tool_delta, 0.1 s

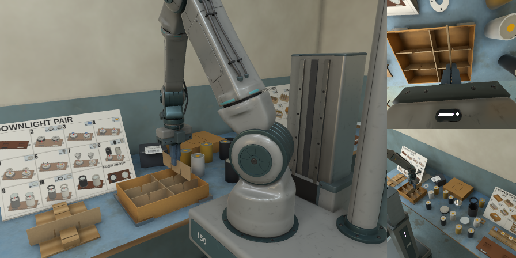R -71 351 850, 0 100 -1, 83 1 56, 2. Base. Camera 469, -1 27 96, 100 3 0

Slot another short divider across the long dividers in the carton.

R500505500499500502498 B500500500
